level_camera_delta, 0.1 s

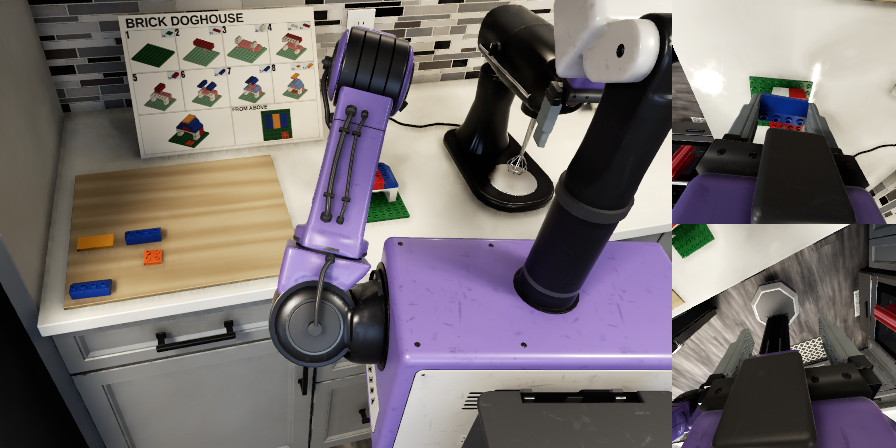R 392 468 701, 0 100 0, 100 0 4, 94. L 74 693 895, 0 100 -1, -15 1 99, 63. Base. Camera 795, 5 69 72, 100 -7 0

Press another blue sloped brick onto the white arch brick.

R500500500 L518515514501488500490 B500500500
